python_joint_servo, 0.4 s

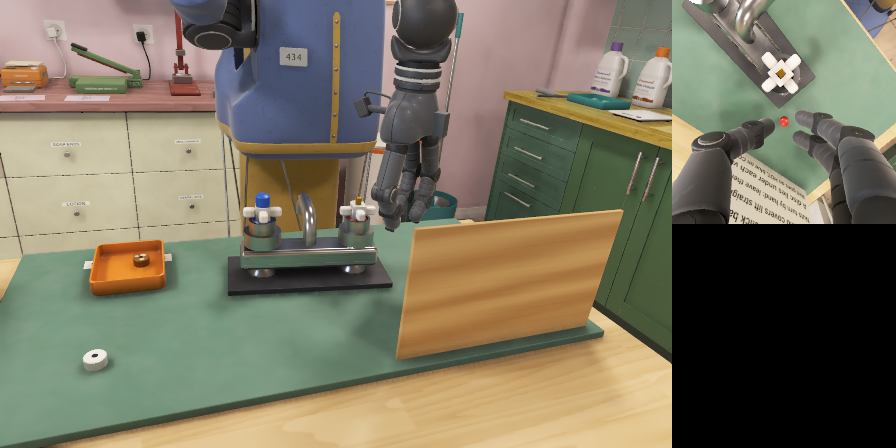R joints 122 16 -121 100 -63 28 41, 755 3 139, -3 2 -100, -66 75 3, 24, tips 0 -24 176, 15 23 178, -15 23 178. Torso joints 621. Base. Camera 1365 -271 410, -88 26 -41, 25 97 6
arm.servo_j([2.135, 0.273, -2.115, 1.748, -1.092, 0.495, 0.716])
arm.gripper.move(0.024)
arm.move_thumb(0.000, -0.024, 0.176)
arm.move_index(0.015, 0.023, 0.178)
arm.move_middle(-0.015, 0.023, 0.178)
torso.move(0.621)
base.move(0.000, 0.000, 0.000)

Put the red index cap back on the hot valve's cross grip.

arm.servo_j([2.046, 0.213, -2.145, 1.676, -1.046, 0.432, 0.714])
arm.move_index(0.015, 0.022, 0.178)
